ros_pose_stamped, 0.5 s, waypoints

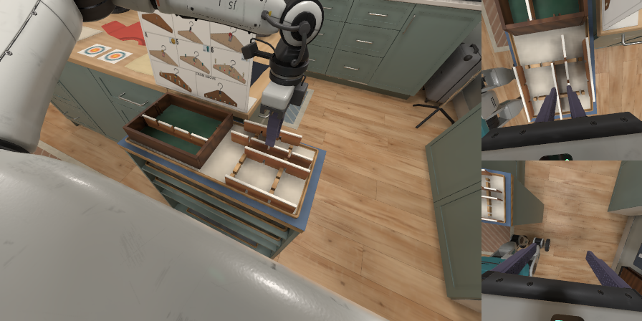R 320 -377 321, 0 0 -100, 0 -100 0, 128. L 474 99 109, -1 0 -100, 100 -1 -1, 26. Base. Head 26 54. Camera 136 32 460, 53 26 -81, 43 -90 0
right_pose: {position: {x: 0.3198, y: -0.3772, z: 0.3207}, orientation: {x: 1.000, y: 0.000, z: 0.000, w: 0.001}}
right_gripper: {position: 0.1280}
left_pose: {position: {x: 0.4744, y: 0.0995, z: 0.1086}, orientation: {x: -0.709, y: -0.705, z: 0.001, w: 0.003}}
left_gripper: {position: 0.0263}
base: {forward: 0.0000, left: 0.0000, turn_left: 0.000}
head: {pan: 0.450, tilt: 0.941}

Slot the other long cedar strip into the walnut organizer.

right_pose: {position: {x: 0.3198, y: -0.3771, z: 0.3204}, orientation: {x: 1.000, y: 0.000, z: 0.000, w: 0.000}}
left_pose: {position: {x: 0.4943, y: 0.0138, z: 0.0874}, orientation: {x: -0.710, y: -0.705, z: 0.001, w: 0.000}}
head: {pan: 0.447, tilt: 0.940}
